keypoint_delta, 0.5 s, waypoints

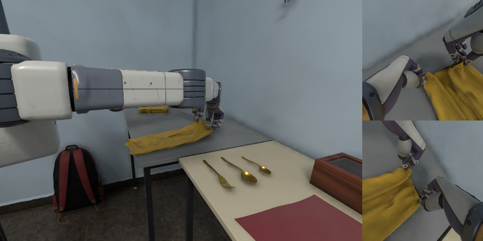R 138 309 860, -13 99 2, 48 4 88, 0, tips 15 37 125, 22 52 126, 2 52 126, -13 46 122, -28 49 110. L 93 308 970, 5 98 -19, -92 -3 -40, 0, tips 14 -44 124, 19 -56 127, 5 -49 126, -13 -47 122, -28 -49 109. Camera 1142, 0 31 95, 100 0 0

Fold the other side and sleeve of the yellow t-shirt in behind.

R490473491503500507502498507t503532485i497481491m502490495r500500500l500500500 L487471493503502502511500506t504471485i500522491m500510495r500500500l500500500
